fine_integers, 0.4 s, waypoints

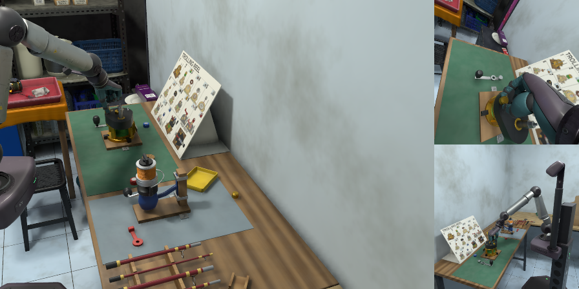R 324 438 126, 1 1 -100, 27 96 1, 3, tips 7 34 124, 23 60 126, 6 44 69, -10 41 63, -21 41 57. Base. Camera 639 -1053 794, 5 88 -48, 100 -5 3
32377,43843,12569,4348,31060,97,279,715,3430,12441,2251,5979,12647,640,4439,6932,-1006,4124,6254,-2127,4085,5659,0,0,0

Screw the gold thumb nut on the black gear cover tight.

32375,43836,12666,4371,31126,37,0,1944,4540,12043,1838,4816,12241,640,4432,6848,-1021,4115,6121,-2120,4091,5615,-33,61,1
